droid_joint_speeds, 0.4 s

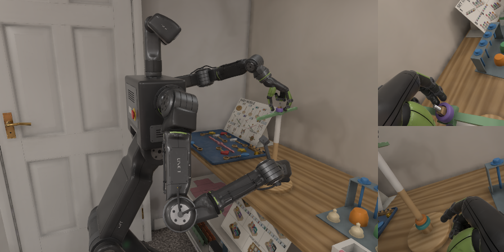R joints -17 29 23 121 81 -57 23, 398 -255 971, 19 85 -49, 98 -19 4, 47, tips 15 4 125, 16 89 126, 6 43 74, -10 40 66, -21 39 60. L joints 98 7 -77 77 72 -70 39, 549 -111 1167, 2 -8 -100, -83 56 -6, 37, tips 16 -21 124, 22 -74 125, 5 -74 125, -10 -40 66, -21 -39 60. Torso joints 474. Base. Camera -236 -947 1383, 38 89 -27, 92 -39 0

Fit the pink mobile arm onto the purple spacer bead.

[0.00, 0.00, 0.00, 0.01, -0.01, 0.00, 0.01, 0.51, 0.000, 0.000, 0.000, 0.000, 0.000, 0.000, 0.000, 0.000, 0.000, 0.000, 0.000, 0.000, 0.000, 0.000, 0.000, 0.16, 0.18, 0.23, -0.03, 0.35, -0.16, -0.23, 0.56, 0.000, 0.000, 0.000, 0.000, 0.000, 0.000, 0.000, 0.000, 0.000, 0.000, 0.000, 0.000, 0.000, 0.000, 0.000, 0.000, 0.000, 0.000, 0.000]
